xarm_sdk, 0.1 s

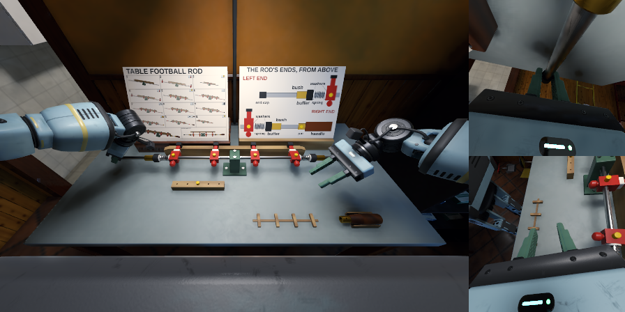R 395 -258 1038, -18 74 -65, 97 25 2, 40. L 537 467 976, 1 63 -77, -100 0 -1, 19. Base. Head 0 46. Camera 111 0 1430, 69 0 -72, 0 -100 0
right.set_servo_cartesian([394.9, -258.2, 1037.7, 178.5, -49.8, 105.4])
right.set_gripper_position(306)
left.set_servo_cartesian([536.9, 467.5, 975.7, -179.6, 39.4, -89.8])
left.set_gripper_position(150)
base.move(0.0, 0.0, 0.0)
head.move(-0.1, 46.2)

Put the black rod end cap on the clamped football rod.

right.set_servo_cartesian([394.9, -258.3, 1037.6, 178.5, -49.8, 105.4])
left.set_servo_cartesian([536.9, 461.5, 975.7, -179.6, 39.3, -89.8])
left.set_gripper_position(0)
base.move(0.0, 0.1, 0.0)
